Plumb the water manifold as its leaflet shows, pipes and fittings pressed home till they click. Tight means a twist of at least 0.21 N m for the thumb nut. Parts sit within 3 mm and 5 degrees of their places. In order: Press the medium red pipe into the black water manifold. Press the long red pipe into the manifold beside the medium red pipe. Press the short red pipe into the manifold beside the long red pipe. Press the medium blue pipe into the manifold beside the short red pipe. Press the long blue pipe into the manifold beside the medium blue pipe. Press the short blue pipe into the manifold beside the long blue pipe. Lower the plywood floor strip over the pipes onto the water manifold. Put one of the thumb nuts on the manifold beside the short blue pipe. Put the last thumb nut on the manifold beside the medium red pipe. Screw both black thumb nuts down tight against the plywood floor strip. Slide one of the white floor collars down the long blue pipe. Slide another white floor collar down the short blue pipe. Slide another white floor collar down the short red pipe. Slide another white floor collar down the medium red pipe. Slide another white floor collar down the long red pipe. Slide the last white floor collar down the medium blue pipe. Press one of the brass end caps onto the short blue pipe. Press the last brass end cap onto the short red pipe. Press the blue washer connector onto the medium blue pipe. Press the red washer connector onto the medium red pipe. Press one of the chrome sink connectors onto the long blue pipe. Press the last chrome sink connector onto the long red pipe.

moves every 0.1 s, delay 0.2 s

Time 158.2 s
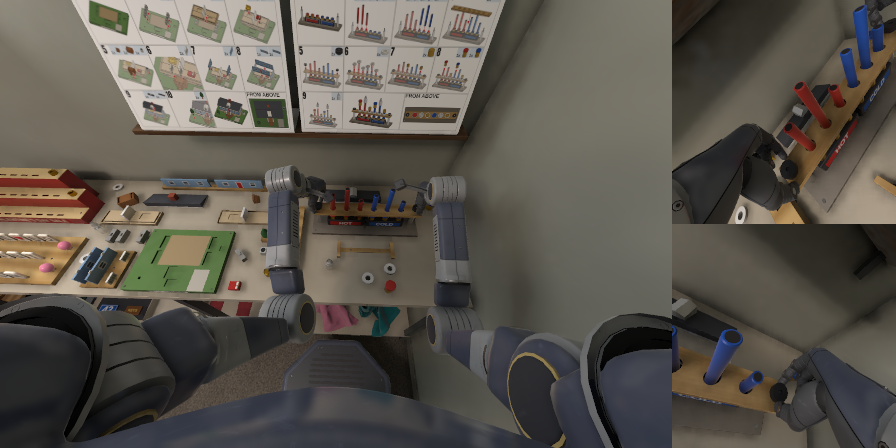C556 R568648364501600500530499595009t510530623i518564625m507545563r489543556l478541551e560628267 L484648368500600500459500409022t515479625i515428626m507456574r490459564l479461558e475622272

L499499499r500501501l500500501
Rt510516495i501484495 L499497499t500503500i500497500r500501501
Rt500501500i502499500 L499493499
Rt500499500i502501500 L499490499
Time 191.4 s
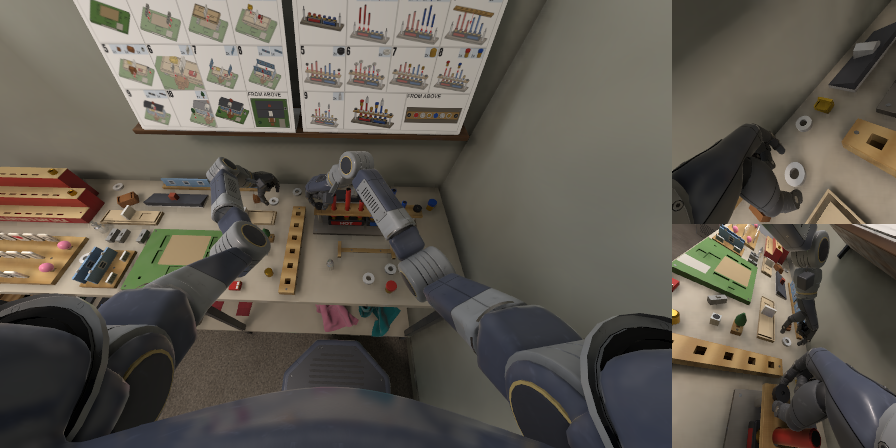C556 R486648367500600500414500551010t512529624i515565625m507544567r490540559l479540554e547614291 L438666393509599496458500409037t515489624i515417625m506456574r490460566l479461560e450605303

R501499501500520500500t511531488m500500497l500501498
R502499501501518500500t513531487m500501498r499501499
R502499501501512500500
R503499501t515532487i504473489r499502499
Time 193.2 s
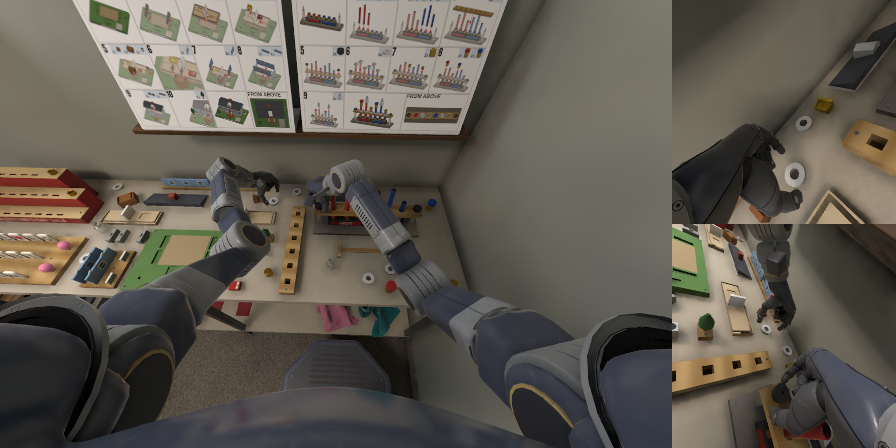C556 R486648367500600500434500575022t514521624i515573625m507544571r490541562l479539556e546617286 L438666393509599496458500409037t515489624i515417625m506456574r490460566l479461560e450605303

Rm500500501r500500502l501500502
Rr500500502
Rl500500501
Rr500499501l500501501
hold
R501499499500493500500
R501499499500481500500
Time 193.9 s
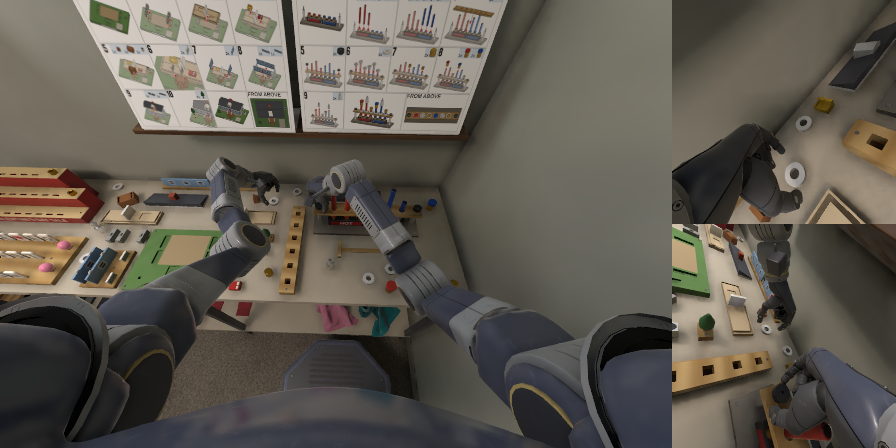C556 R486648367500600500434500575022t515521624i515572625m507544574r490541566l479539559e546617286 L438666393509599496458500409037t515489624i515417625m506456574r490460566l479461560e450605303

R501499499500473500500
R501499500500471500500
R501499499500478500500
R501499499500490500500
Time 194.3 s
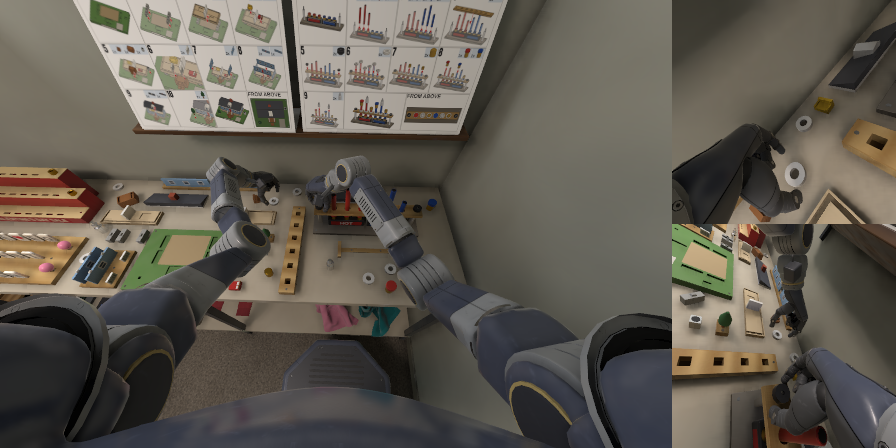C556 R486648367500600500415500552022t515521624i515572625m507544574r490540566l479539560e547613292 L438666393509599496458500409037t515489624i515417625m506456574r490460566l479461560e450605303

hold
hold
hold
hold
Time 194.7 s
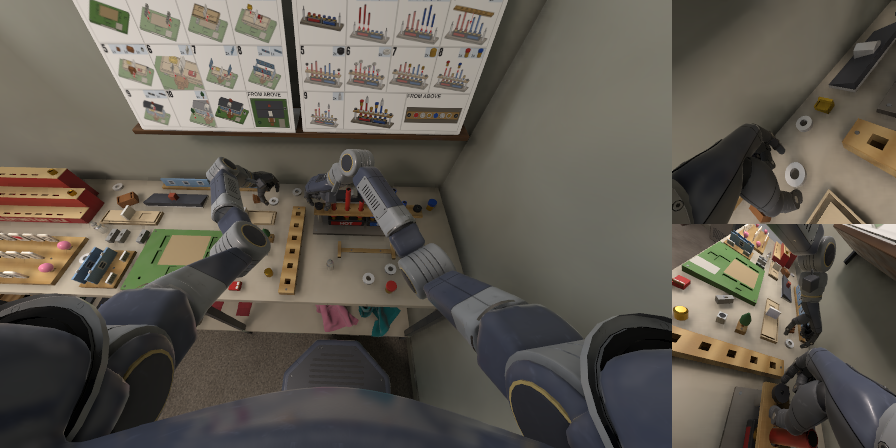C556 R486648367501600500408501539022t515521624i515572625m507544574r490540566l479539560e547611293 L438666393509599496458500409037t515489624i515417625m506456574r490460566l479461560e450605303

R501500500500500501500t500505500i500496500
hold
Ri500496500
R500499499t500504500i500496500
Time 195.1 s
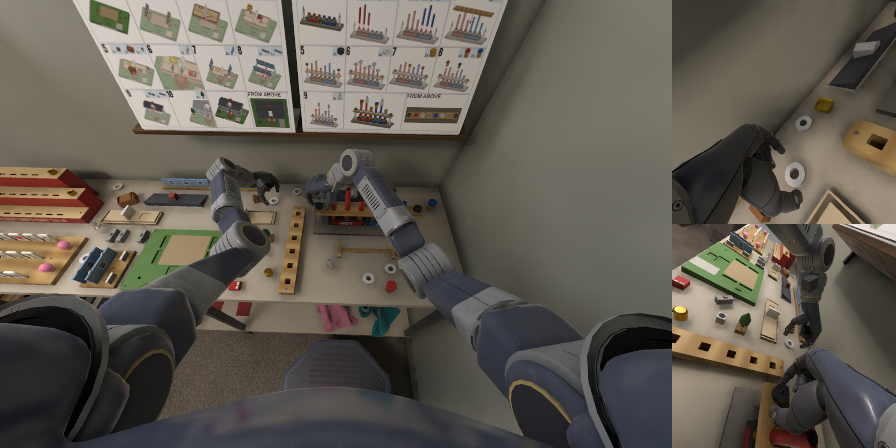C556 R486648367500600500408500539017t515524624i515569625m507544574r490540566l479539560e547611293 L438666393509599496458500409037t515489624i515417625m506456574r490460566l479461560e450605303

Rt500504500i500496500
Rt500504500i500496500
Rt501505499i501495499
Rt502518495i503484495m500500498r500500498l500500498
Rt503529489i505473489m500500497r500500497l501500497
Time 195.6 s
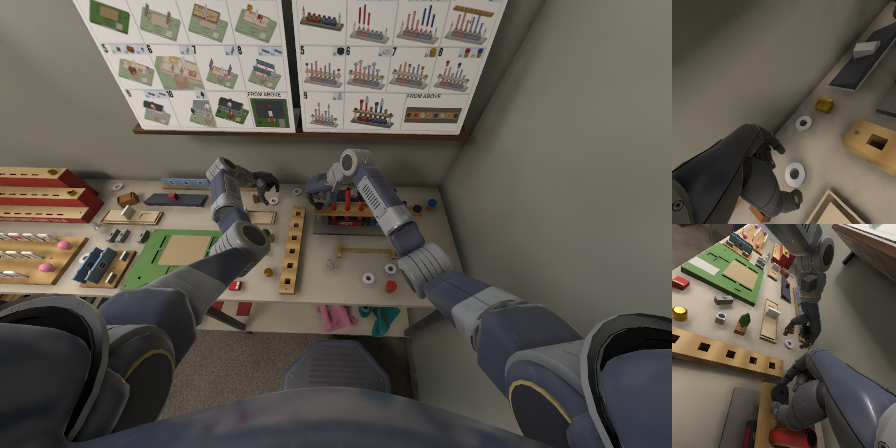C556 R486648367500600500408500539013t515527625i515566626m507544574r490540566l479539560e547611293 L438666393509599496458500409037t515489624i515417625m506456574r490460566l479461560e450605303

R501499499500501500500t503531487i504471487m500500497r500500497
R500499498500508500500i500470487m500500497r500500497l501501497
R500499499501515500500t504530488m500500497r500500497e504506494
R501499501501518500500t508530488i499472487m500500497r500500497l500500498
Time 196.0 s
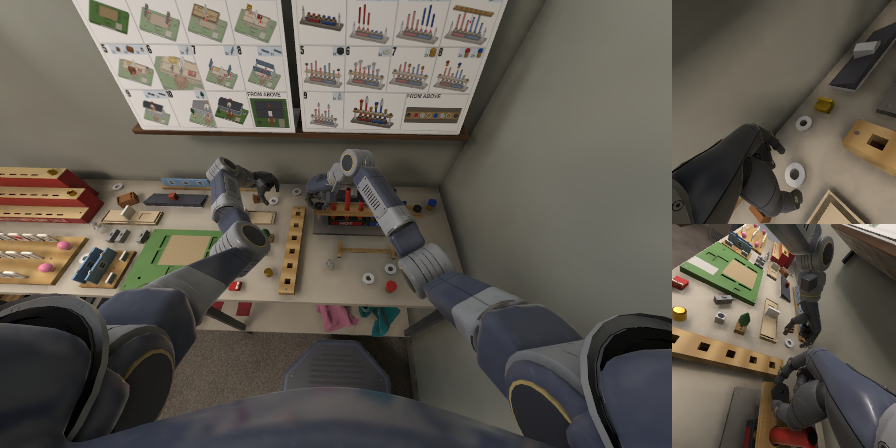C556 R485648367500600499410500544009t512530624i521563625m507544570r490540562l479539556e547612292 L438666393509599496458500409037t515489624i515417625m506456574r490460566l479461560e450605303

R503499503501520500500t513531488i502473488m500500497r500500497l500500498
R503499503500520500500
R503499502500518500500t515532487m500500497r500501498l500501498
R504499501501512500500i505474489m500500497r500501498l500501498
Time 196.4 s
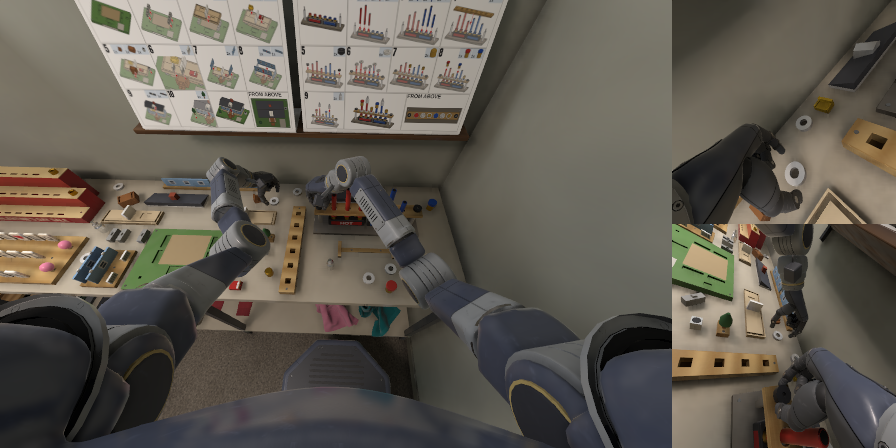C556 R485648367500600500425500567010t508528624i516563625m507544566r490540559l479540553e548616289 L438666393510599496458500409037t515489624i515417625m506456574r490460566l479461560e450605303

hold
Rt519533487m500501498r500501499l500501499
hold
Rt512525492i504481493
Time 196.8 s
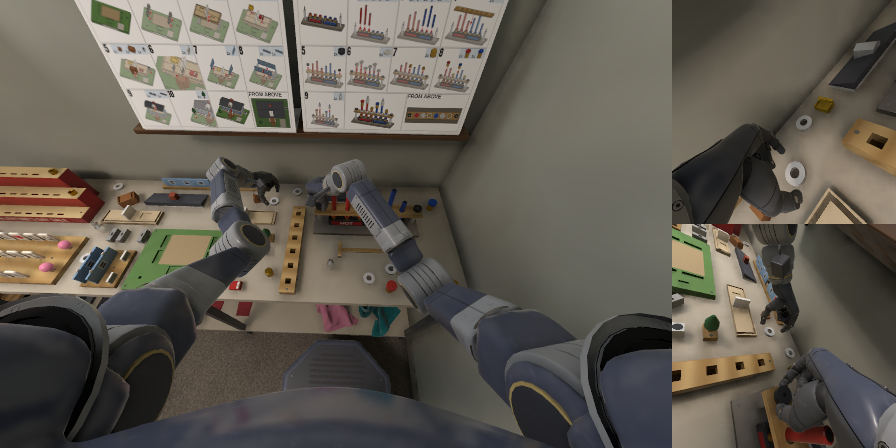C556 R485648367499600500432500573010t510528624i515563625m507544563r490541557l478541551e548617288 L438666393510599496458500409037t515489624i515417625m506456574r490460566l479461560e451605303

Rt497508498i501493498m500500501
Rt488491501i500502500m500499501r500499500l500499500
Rt487488502i499504500
Rt488489501i499504500
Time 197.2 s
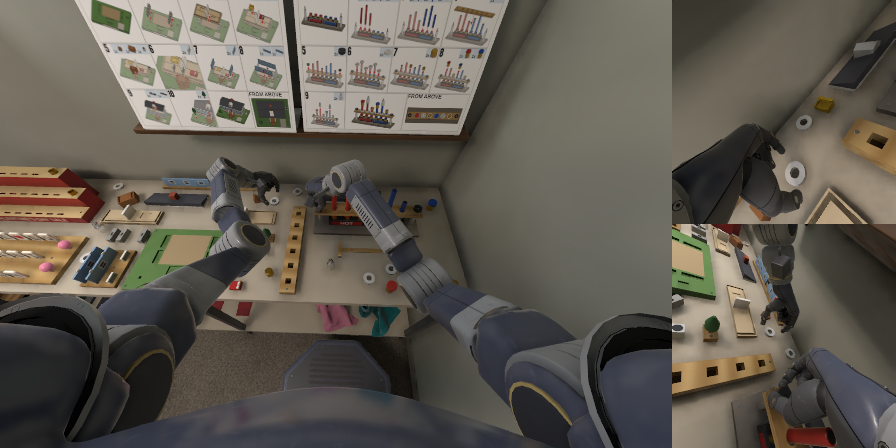C556 R485648366499600500432499573004t524534623i516563624m507544563r490541557l478541551e548617287 L438666393510599496458500409037t515489624i515417625m506456574r490460566l479461560e451605303

R505499502t491494500i499504500
Rt497491499i500510500m500499505r500499502l500500502
Rt501493500i500511501m500499507r500500505l501499505
Rt503496500i500505500m500499507r500500505l501499504
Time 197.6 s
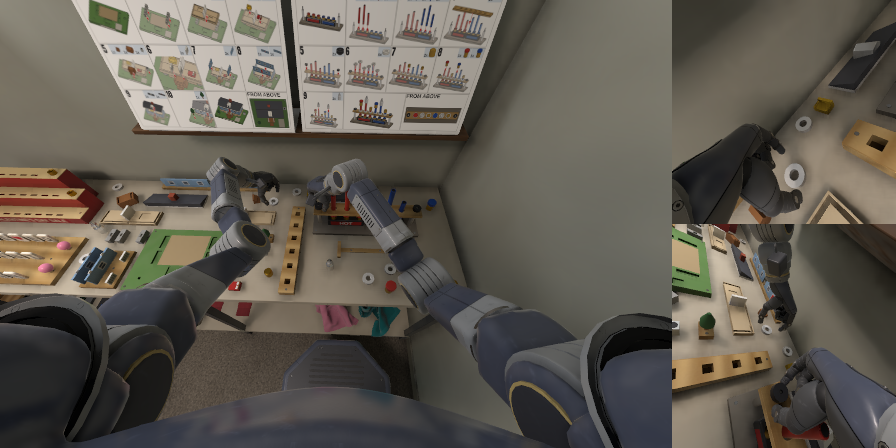C556 R486648367499600500433499574020t511522624i515570625m507543565r490540557l478541552e547617287 L438666393509599496458500409037t515489624i515417625m506456574r490460566l479461560e450605303

R500499498m499501505r500500503
Rt502500500i500498500m499501504r500500502l500500502
Rr500500502
R501499499l500500502
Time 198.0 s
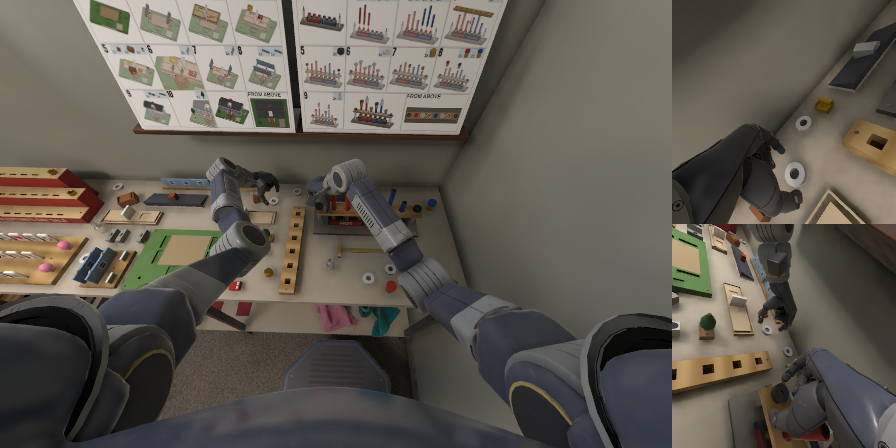C556 R486648367500600500433499574027t514518624i515575625m506543573r491540562l479540556e548617287 L438666393510599496458500409037t515489624i515417625m506456574r490460566l479461560e450605303

R500498499r500500502l500500502
R500496499t501501500r500500502
R501493499
R501490499l501499501
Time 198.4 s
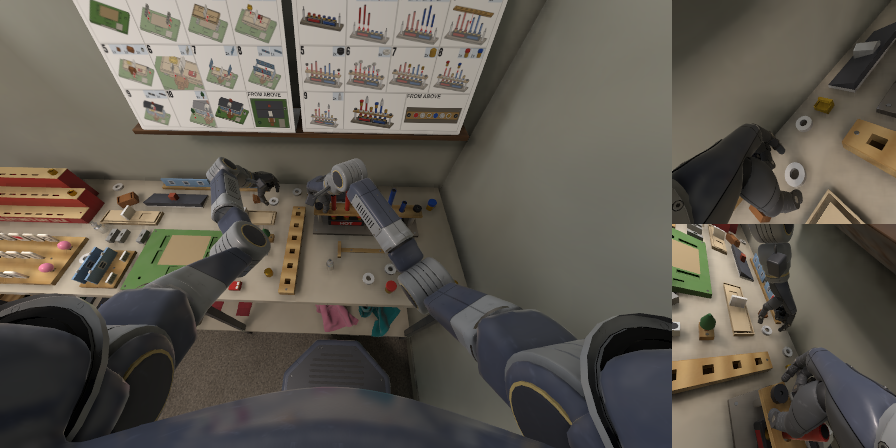C556 R486647367500600500433499574027t515518624i515575625m506543574r491540565l478540559e548617287 L438666393509599496458500409037t515489624i515417625m506456574r490460566l479461560e450605303

R501488499
R501487499
R501491499
hold
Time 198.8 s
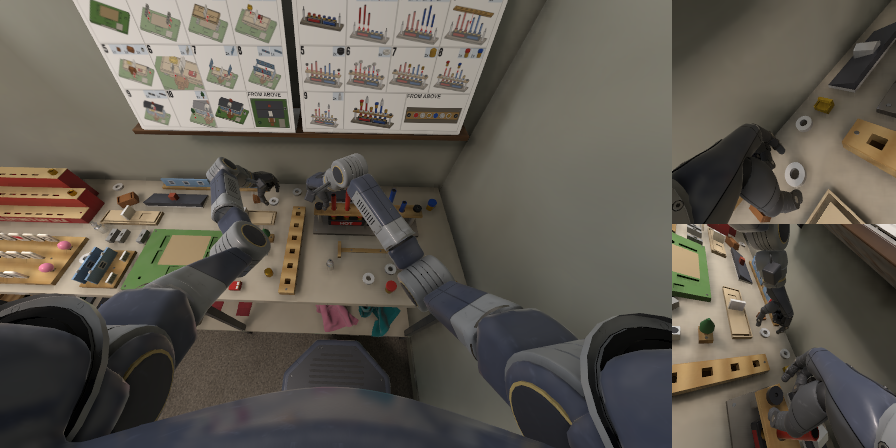C556 R486643367500600500433499574026t515518624i515575625m506543574r491540566l479539560e547616289 L438666393509599496458500409037t515489624i515417625m506456574r490460566l479461560e450605303

hold
hold
R500495490499502500500t500492500i500508500
R500491480499503501500
R503492468499505503500
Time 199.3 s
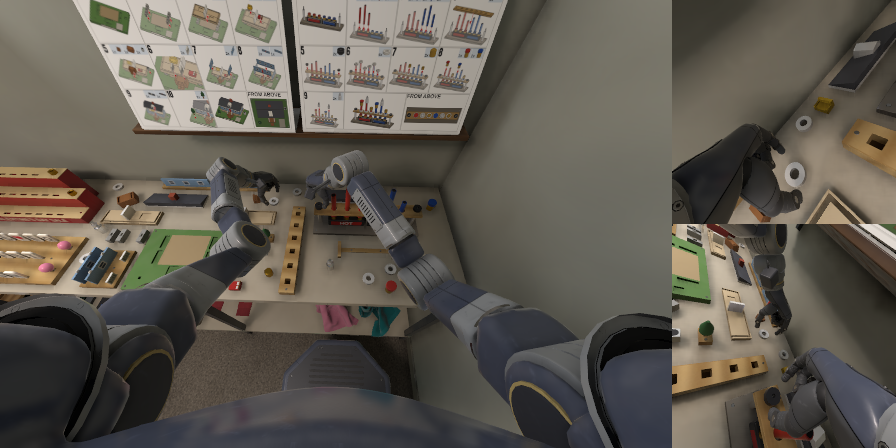C556 R486642367500600500433500574027t515518624i515576625m506543574r491540566l479539560e547616288 L438666393509599496458500409037t515489624i515417625m506456574r490460566l479461560e450605303

R508496458498508504500
R514502455497509505500
R520507456497509505500
R524512459497510504500
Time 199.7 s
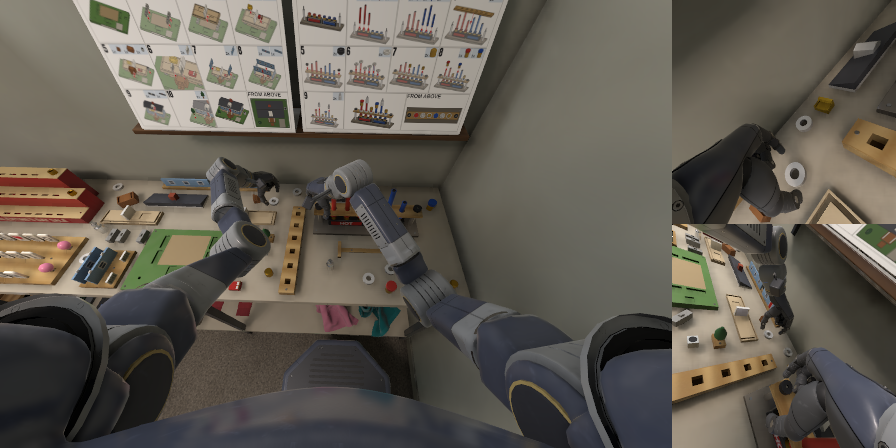C556 R487639352494600498441498580038t515511624i515583625m506544574r491540566l479539560e551625275 L438666393510599496458500409037t515489624i515417625m506456574r490460566l479461560e450605303

R527516461497510504500
R530518464497509505500
R532520467496509505500
R532522470497509504500
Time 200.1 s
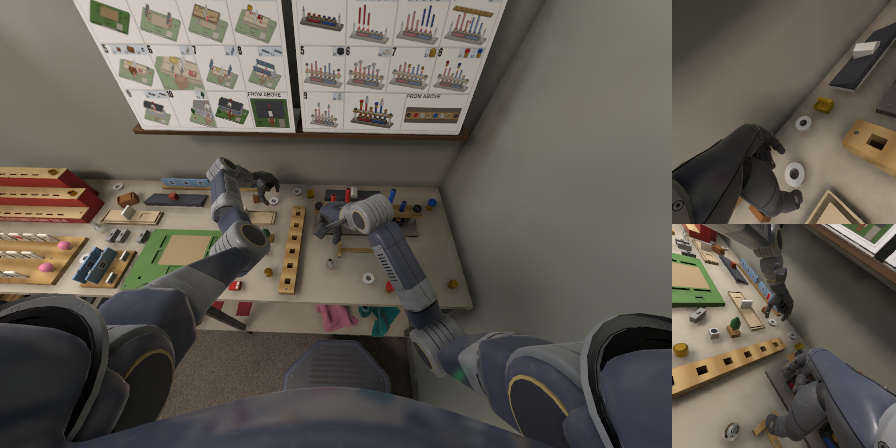C556 R498645334486599496453497588038t515510624i515583625m506544574r491540566l479539560e554632252 L438666393510599496458500409037t515489624i515417625m506456574r490460566l479461560e450605303

R533524473497509504500
R534525475497509505500
R534525476497509505500
R532524480497508504500
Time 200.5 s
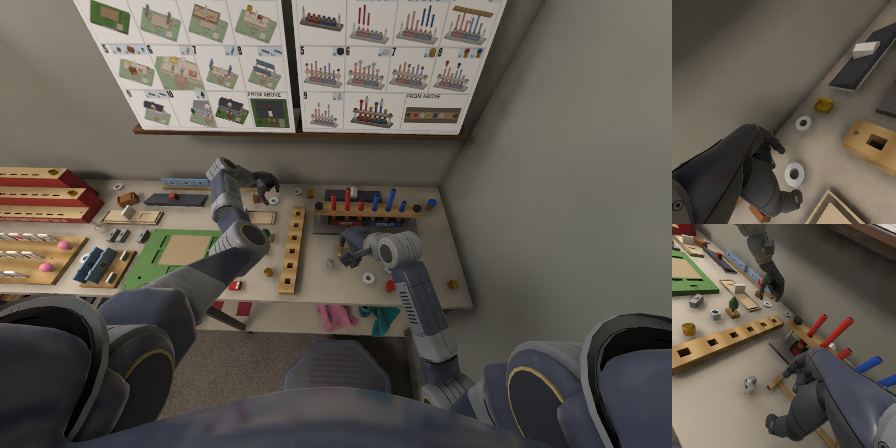C556 R512655322478597494467499594038t515510624i515583625m506544574r491540566l479539560e553632227 L438666393509599496458500409037t515489624i515417625m506456574r490460566l479461560e450605303

R527521485498506503500
R518515490499504501500
R510509495
R504504497
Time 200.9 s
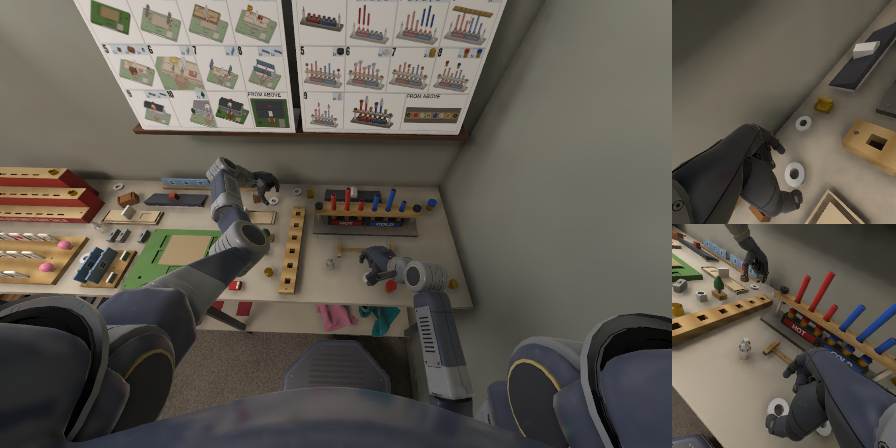C556 R525665314472596493477500597038t515510624i515583625m506544574r491540566l479539560e549628215 L438666393509599496458500409037t515489624i515417625m506456574r490460566l479461560e450605304

hold
hold
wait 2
R500500500
R499500500
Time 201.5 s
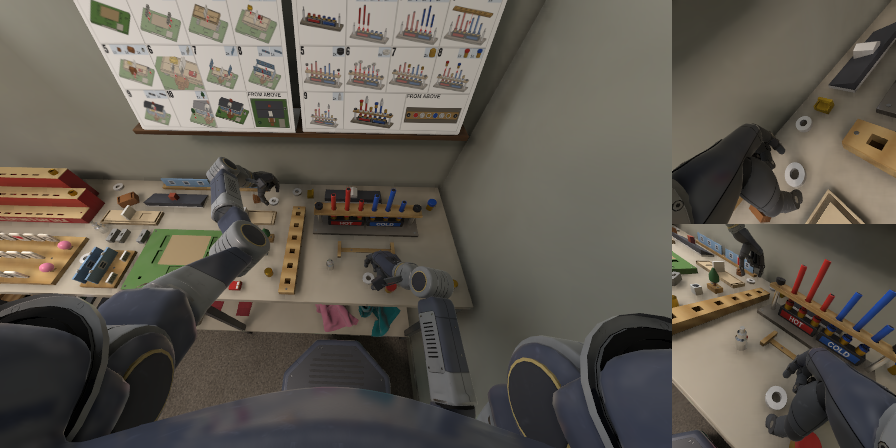C556 R526666313472596493478500598038t515510624i515583625m506544574r491540566l479539560e549628215 L438666393509599496458500409037t515489624i515417625m506456574r490460566l479461560e450605304

hold
hold
hold
R501505499t500506500i500495500
R501511499501500501500
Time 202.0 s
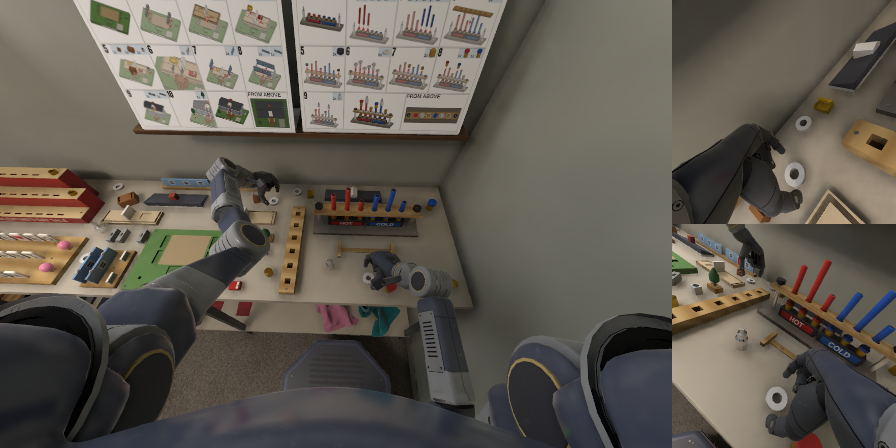C556 R526667313472596493478500598038t515510624i515583625m506544574r491540566l479539560e549628215 L438666393509599496458500409037t515489624i515417625m506456574r490460566l479461560e450605304

R501512499i500495500
R501510499t500504500i500495500
R501507499i500495500
Rt500503500i500495500
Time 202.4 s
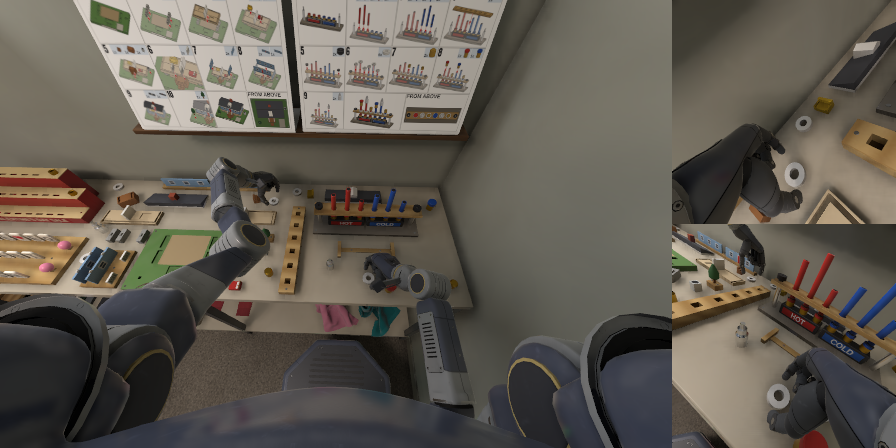C556 R526671313471596494478500598030t515516624i515578625m506544574r491540566l479539560e549628214 L438666393509599496458500409037t515489624i515417625m506456574r490460566l479461560e450605304

R500502499t500503500i500495500
Rt500504500i500495500
Ri500495500
Rt500505500i500495500
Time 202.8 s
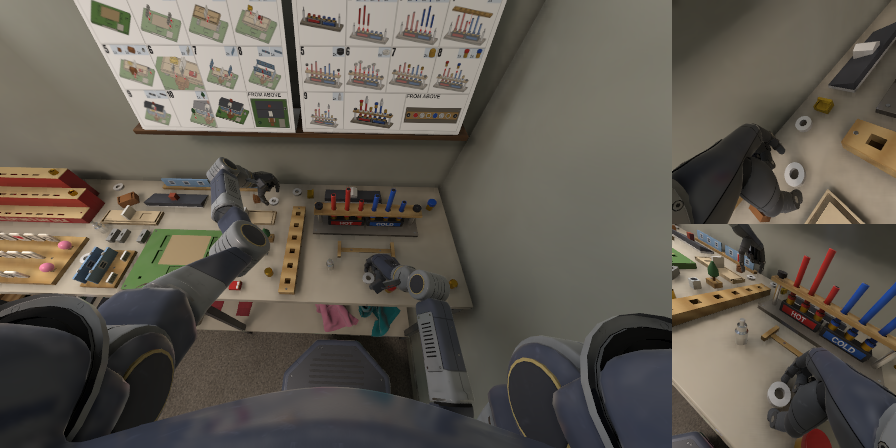C556 R526672314471596494478500598026t515517624i515572625m506544574r491540566l479539560e549628214 L438666394509599496458500409037t515489624i515417625m506456574r490460566l479461560e450605304

Ri500495500
Rt499504500i500494500
R500501498t499505500i500494499
R501492498499499500500t499503500i500495499
R501480500t500507499i501491498m500500498r499500498l500501498
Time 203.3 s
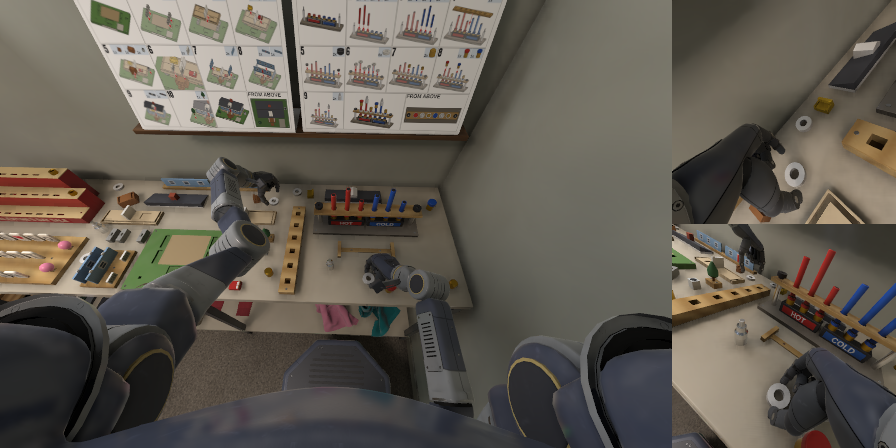C556 R526672314471596494478499598021t516520624i515568626m506544574r491540566l479539560e549628214 L438666394509599496458500409037t515489624i515417625m506456574r490460566l479461560e450605304

R503465507500499500500t501509499i501492498m500500497r500500497l500500497
R506456513500498500500t501505499i501495499m500500497r500500497
R509454519500498500500t501505499i500496499m500500497r500500497l500500497
R510456524500498500500t501507499i501495499m500500497r500500497
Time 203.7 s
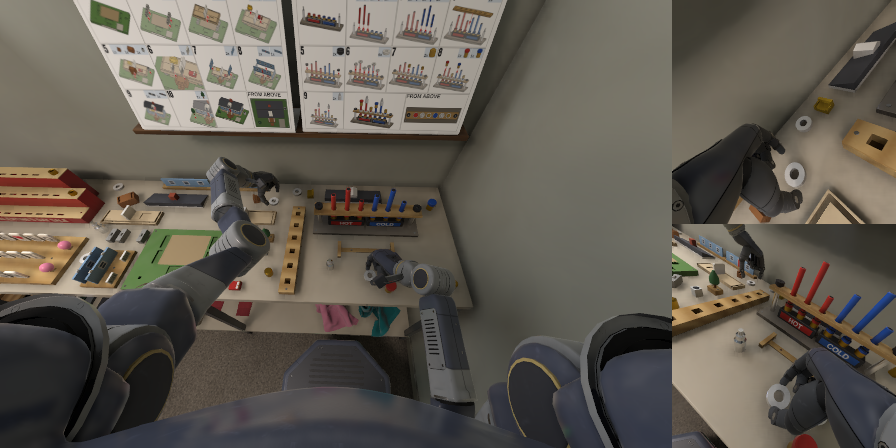C556 R527663315471596493477500597020t515520625i515567626m506544572r490540564l479539558e549629217 L438666393509599496458500409037t515489624i515417625m506456574r490460566l479461560e450605304

R512458528500498500500t500506499i500496499m500500497r500501498l501501498
R513460530500498500500m500500497l500501499
R513463532500498500500r499501499l500501499
R513466535500498500500t501505499
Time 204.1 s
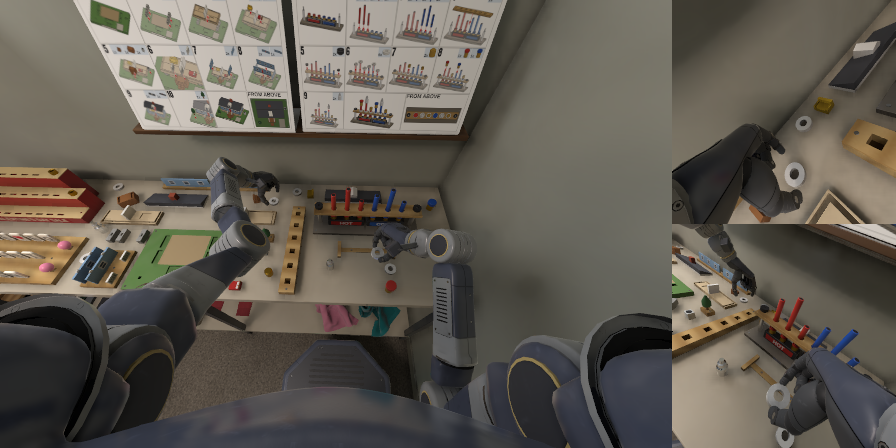C556 R532641327472596493474500596020t515520624i515567626m506544568r490540560l479540555e554633243 L438666393509599496458500409037t515489624i515417625m506456574r490460566l479461560e450605303

R513468538500498501500
R514470539500498500500
R515474541500498500500i501494498r500501500
R514479542501498500500t500505499
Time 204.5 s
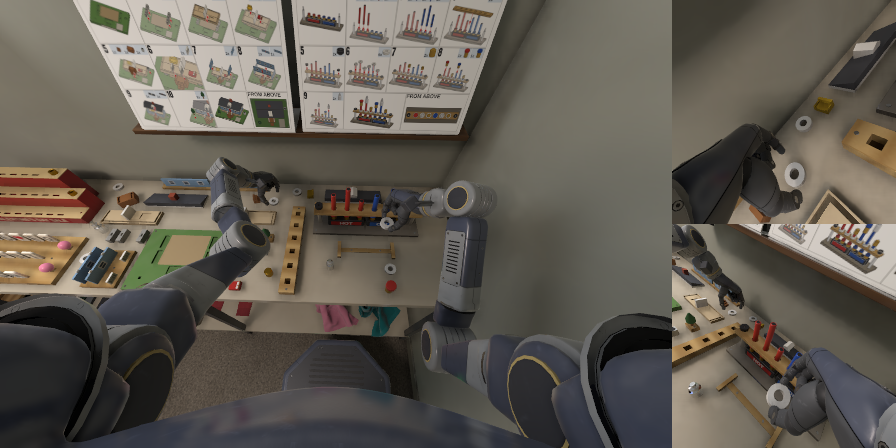C556 R538627343472595491471500596020t516521624i515568626m506544566r490541559l478541554e559627269 L438666393509599496458500409037t515489624i515417625m506456574r490460566l479461560e450605303

R511488539501498500500
R509497533t500507499i501494499r500500499
R505504519t500509499i500493499m500501499r500501498l500500499
R502507507t501510498i501492498m500501498l500501498
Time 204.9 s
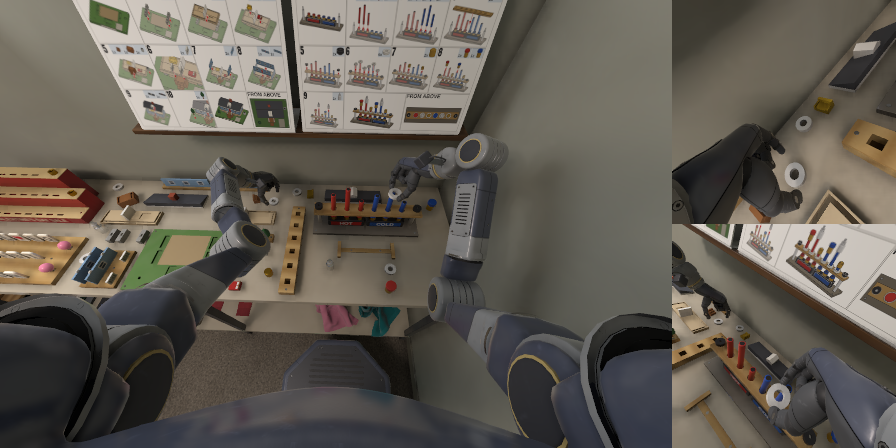C556 R544619361472595490467500595020t516520624i515567625m506544566r490542559l478541554e563618284 L438666393509599496458500409037t515489624i515417625m506456574r490460566l479461560e450605303

R500505500t501508499i501492498m500501498r500501498
Rt500504499i501495499r500500499
R500500499m500500501r500500501l501500501
Rm500499502l501499501
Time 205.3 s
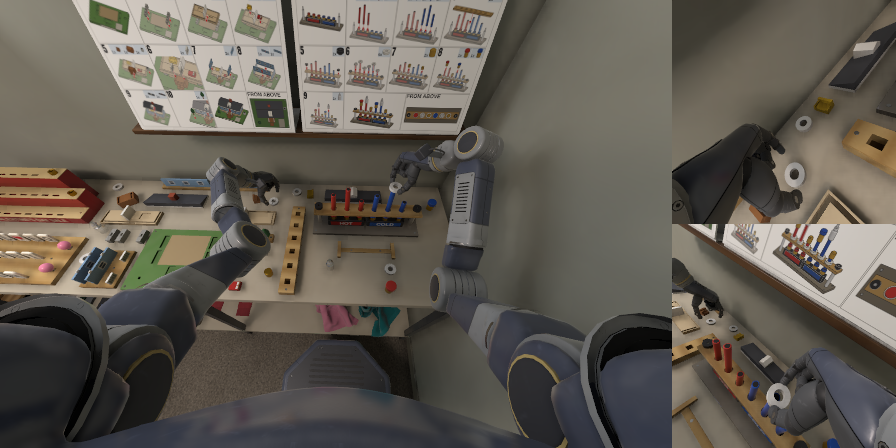C556 R545622365472596490468500595020t516521624i515567625m506545564r490543557l478541552e563618284 L438666393509599496458500409037t515489624i515417625m506456574r490460566l479461560e450605303

R500500499
R499502500
R498504500499500499500
R499506500
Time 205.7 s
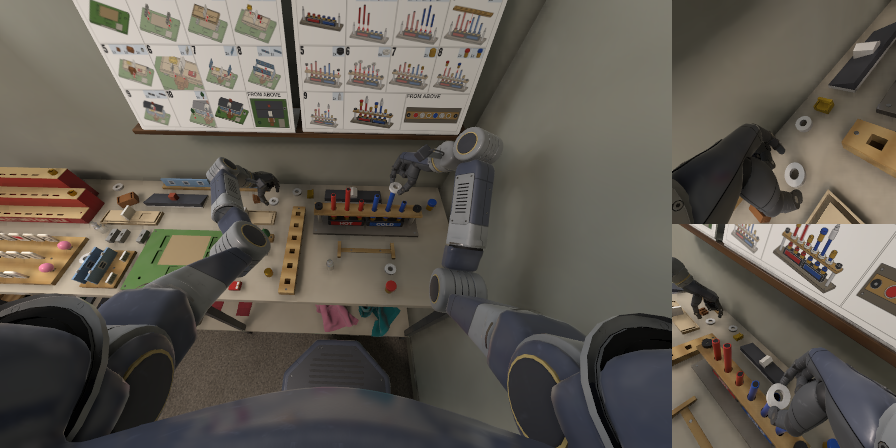C556 R545622365472596491468500595020t516520624i515567625m506544566r490542558l479541553e563618284 L438666393509599496458500409037t515489624i515417625m506456574r490460566l479461560e450605303

R500507500
R500507499
R500506498
R500504498m500500501r500499501l500500501
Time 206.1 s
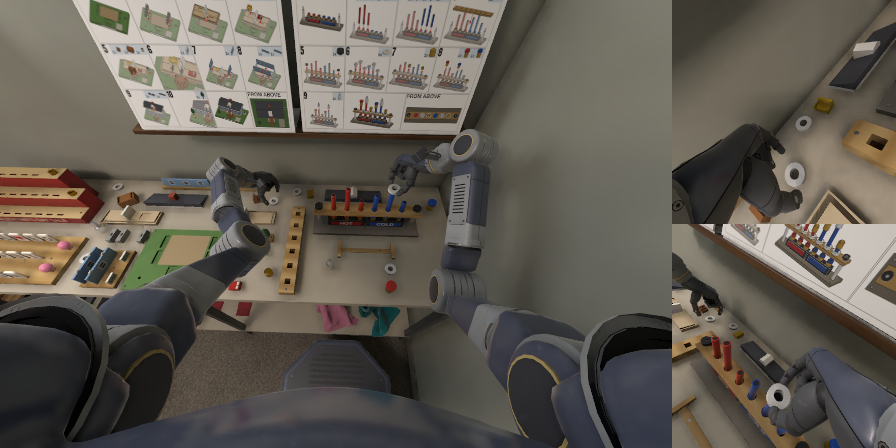C556 R544625366473596490468501595020t516520624i515567625m506544566r490542558l479541553e562619283 L438666393509599496458500409037t515489624i515417625m506456574r490460566l479461560e450605303

hold
hold
R500511499
R500524499
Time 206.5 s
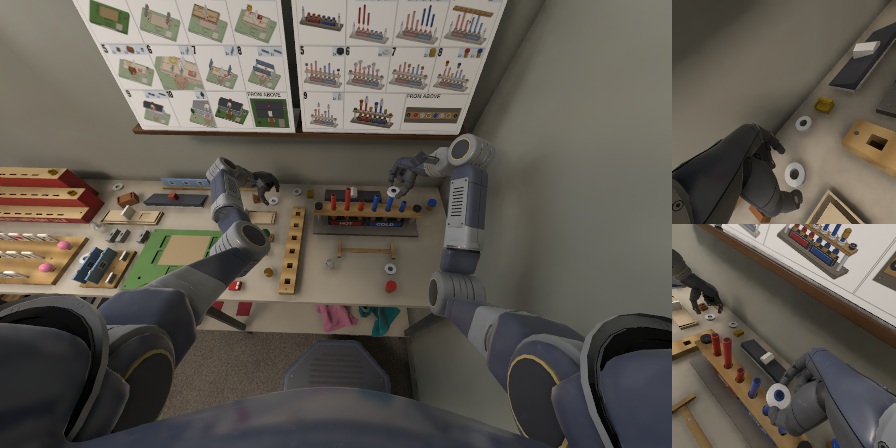C556 R544627366473596490468501595020t516520624i515567625m506544567r490541559l478541554e562620283 L438666393509599496458500409037t515489624i515417625m506456574r490460566l479461560e450605303

R500534499
R500539499
R500536499
R500528499
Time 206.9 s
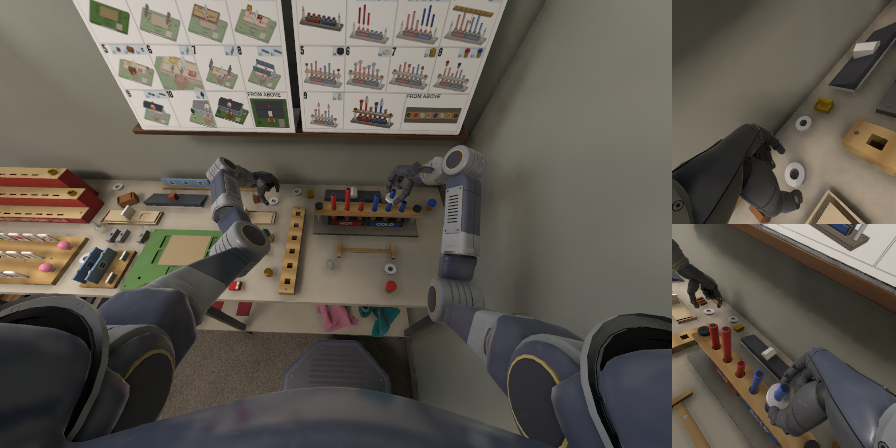C556 R544638366473596489467501595020t516520624i515567625m506544567r490541559l478541554e561623277 L438666393509599496458500409037t515489624i515417625m506456574r490460566l479461560e450605303

R500515499
R500505498
Rt501507499
Rt501508499i500494499m500500499r500500499l501500499
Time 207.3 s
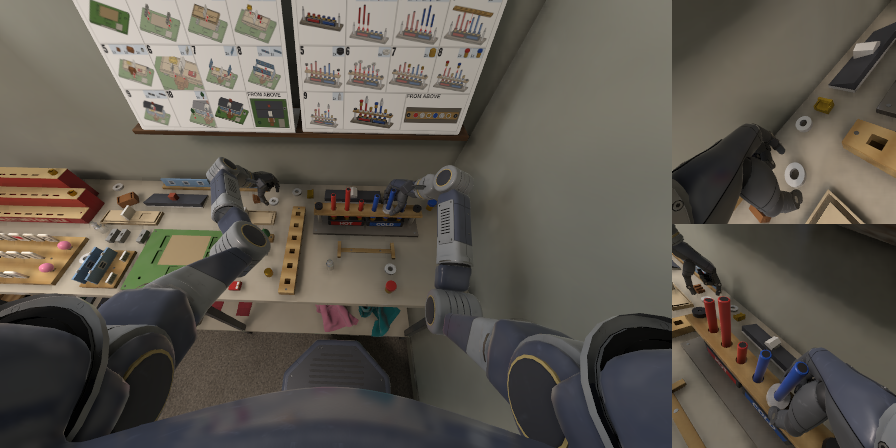C556 R544648366473596490467501595020t516520624i516567625m506544567r490541559l478541554e560625275 L438666393509599496458500409037t515489624i515417625m506456574r490460566l479461560e450605303

Rt500506499i500495499l500500499
R500501499t500502500i500498500m500501500l500501500
Rt500499500i500501500m500500501r500500501l500500501
Rt500498500i500503500
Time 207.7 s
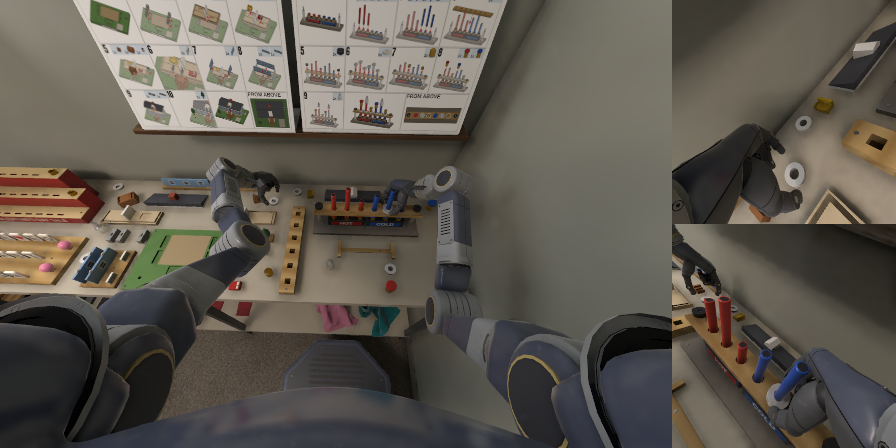C556 R544648366473596490468500595021t516520624i515567625m506544566r490541559l478541553e561625275 L438666393509599496458500409037t515489624i515417625m506456574r490460566l479461560e450605303

Rt500497500i500504500
Rt499496500i500504500
R500500498t499496500
Rt499495500
Rt499498500i500504500m500500502r500500501l500500501
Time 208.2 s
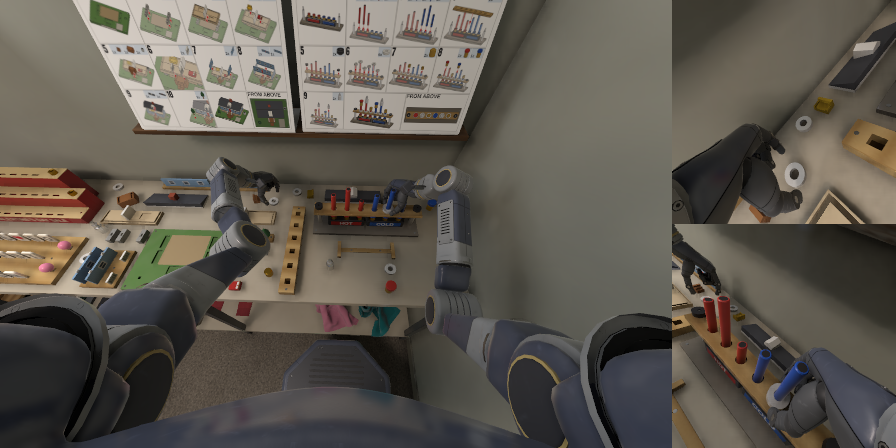C556 R544648366473596490468501595025t516518624i515571625m506544567r490541560l478540554e560624275 L438666393509599496458500409037t515489624i515417625m506456574r490460566l479461560e450605303

Rt500502500i500503500r500500502
Rm500500503l500500502
Ri500501500m500500504r500499503
Rm500500504r500499503l500500502
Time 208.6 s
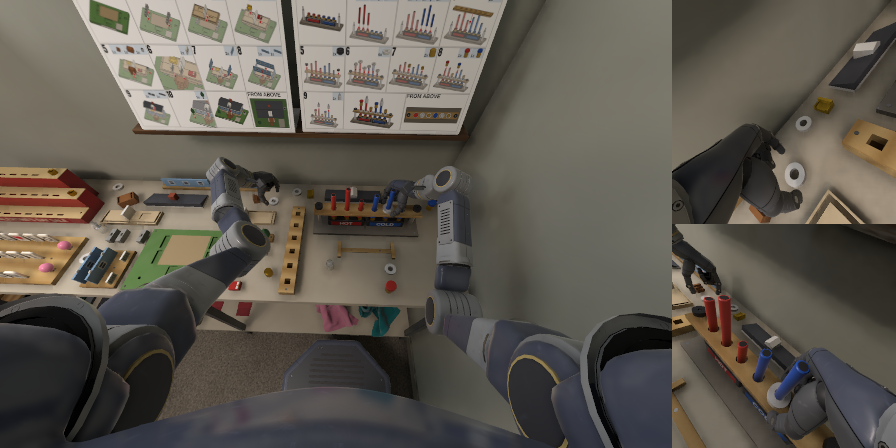C556 R544648366473596490468501595029t515516624i515575625m506544569r490541561l478540555e560625275 L438666393509599496458500409037t515489624i515417625m506456574r490460566l479461560e450605303

Ri500501500m500500503r500499503
Rm500500502l500500501
R500497499t500496500i500505500r500500502l501500501
R500488499t500493500i500507500l501499502
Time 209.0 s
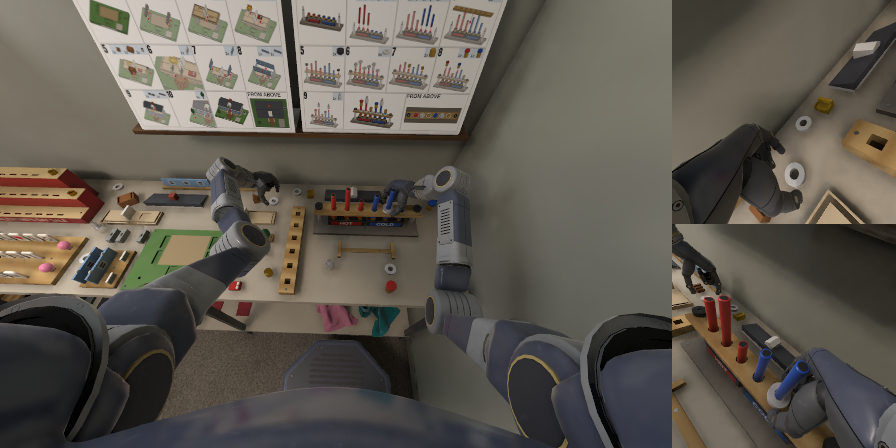C556 R544648366473596490468501595028t516517624i515576625m506544573r490540565l478540557e560625275 L438666393509599496458500409037t515489624i515417625m506456574r490460566l479461560e450605303

R500476499l500499501
R500461499l500499501
R500452499
R500454498
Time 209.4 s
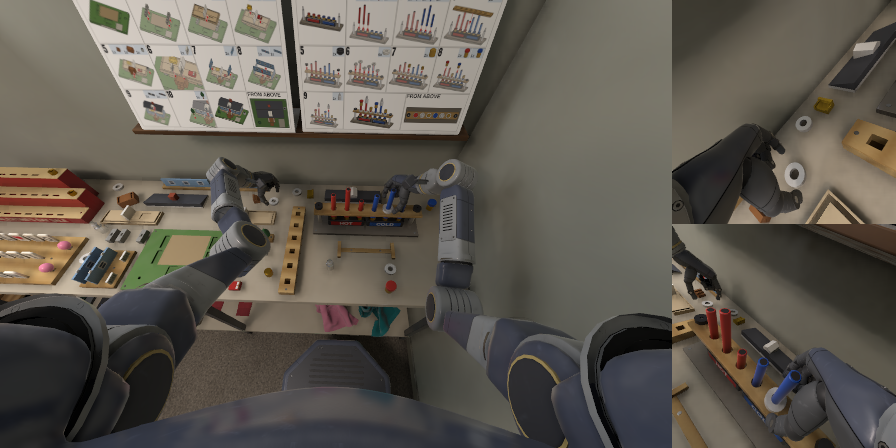C556 R544638366473596490468501595038t515510624i515583625m506544574r490540566l478539559e561623278 L438666393509599496458500409037t515489624i515417625m506456574r490460566l479461560e450605303

R497463495500498500500
R491478484500494500500
R486494471501489500500
R486510461501484499500
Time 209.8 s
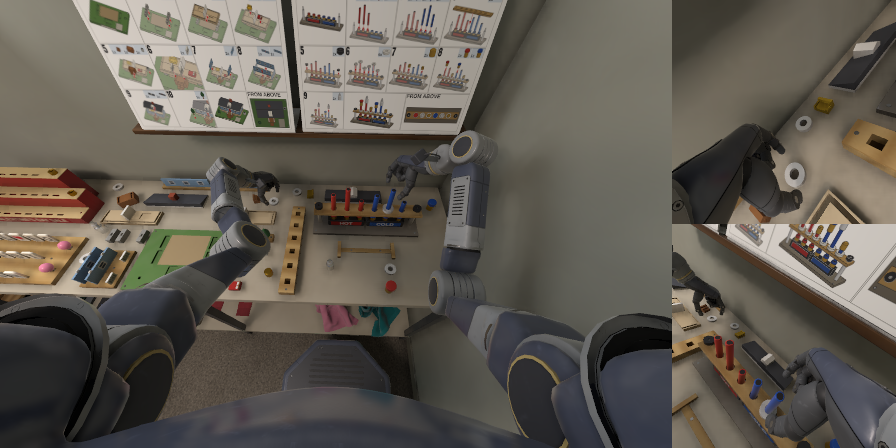C556 R542622363474596489464501593038t515510624i515583625m506544574r490540566l478539559e562619283 L438666393509599496458500409037t515489624i515417625m506456574r490460566l479461560e450605303

R489522457501482499500
R494531459501481499500
R499536461501481499500
R503539464501481499500
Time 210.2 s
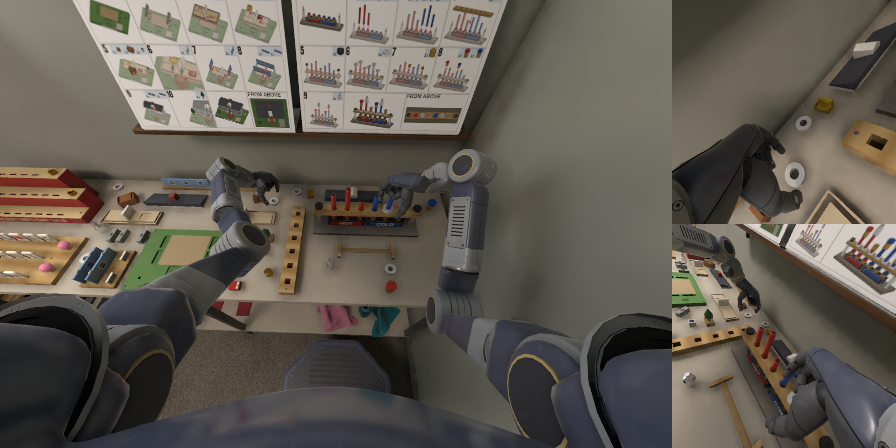C556 R538631345479597485441500581038t515510624i515583625m506544574r490540566l478539559e561626271 L438666393509599496458500409037t515489624i515417625m506456574r490460566l479461560e450605303

R505540467501481499500
R508542469502482499500
R510542471502482499500
R510540475501483498500
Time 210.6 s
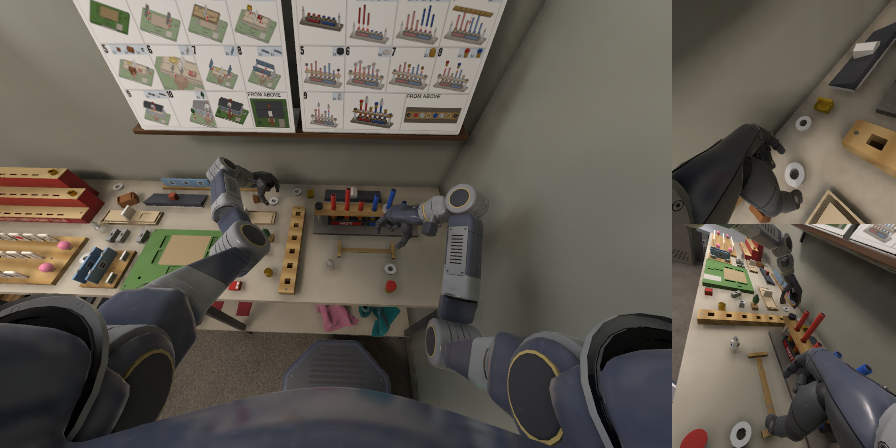C556 R540649330485597482421499561038t515510624i515583625m506544574r490540566l478539559e559631257 L438666393509599496458500409037t515489624i515417625m506456574r490460566l479461560e450605303

R510536480501485498500
R507526487501490499500
R504515494
R502506497
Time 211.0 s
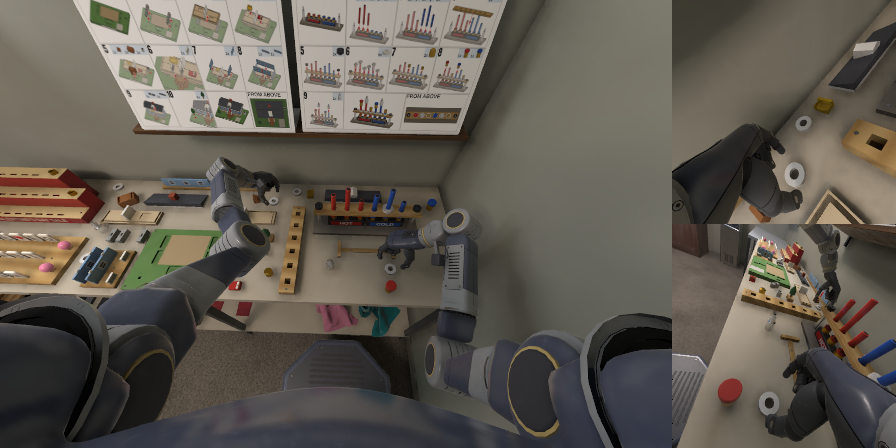C556 R544665322491598481409500542038t515510624i515583625m506544574r490540566l478539559e557632251 L438666393509599496458500409037t515489624i515417625m506456574r490460566l479461560e450605303

R500501498500500500500
hold
hold
R500505500t500506500i500495500
R500510500
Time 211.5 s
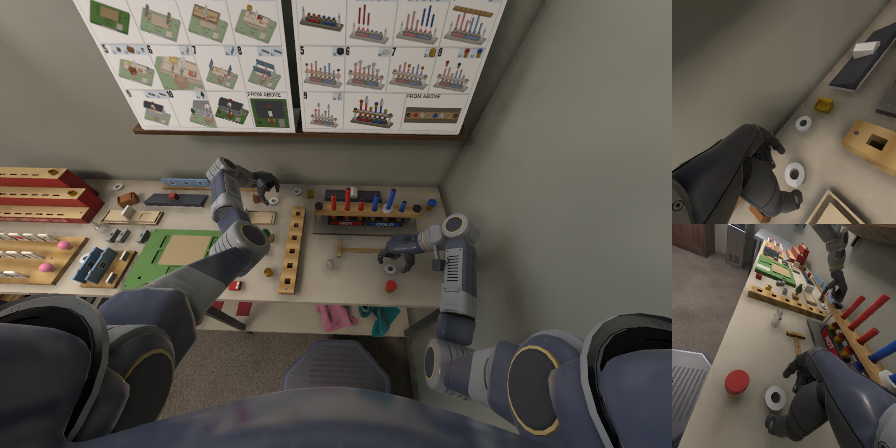C556 R544667321491598481409500541038t515510624i515583625m506544574r490540566l478539559e557632251 L438666393509599496458500409037t515489624i515417625m506456574r490460566l479461560e450605303

R500511499t500506500i500495500
R500510499t500504500i500495500
R500507499i500495500
R500503499t500503500i500495500
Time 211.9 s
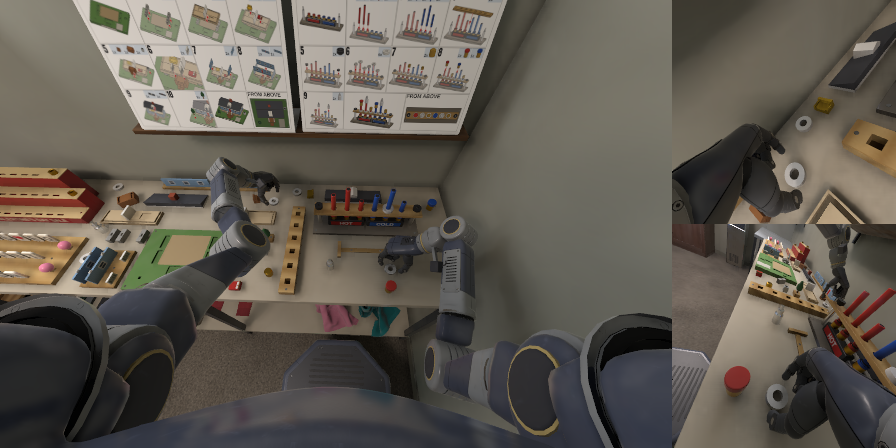C556 R544671321491598481409500541029t515516624i515577625m506544574r490540566l478539559e557632250 L438666393509599496458500409037t515489624i515417625m506456574r490460566l479461560e450605303

Ri500496500
Rt500504500i500496500
Ri500496500
Rt499504500i499495500
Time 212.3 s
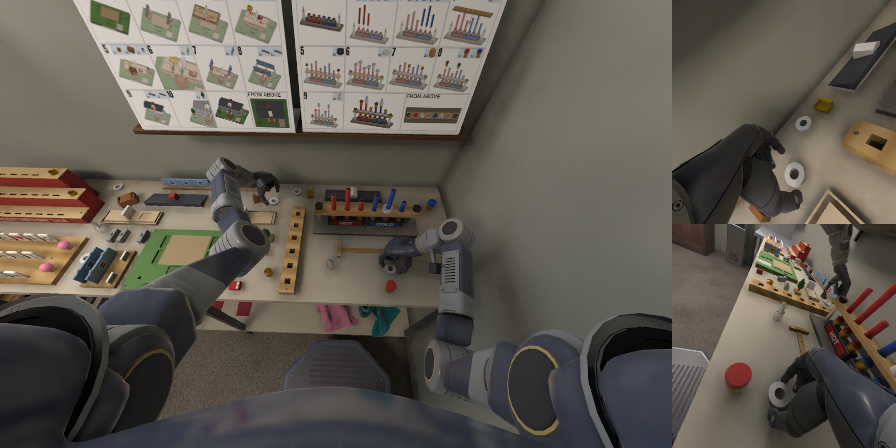C556 R545672322492598481409500542025t516518624i515572625m506544574r490540566l478539559e557632250 L438666393509599496458500409037t515489624i515417625m506456574r490460566l479461560e450605303

Rt499504500
Rt499505500i500494500
R501500499t500503500i501496499
R501492500499501500500t500507499i501492498m500500498r500500498l501500499
R503482502499503500500t501511498i502488497m500500497r500500497l501500497
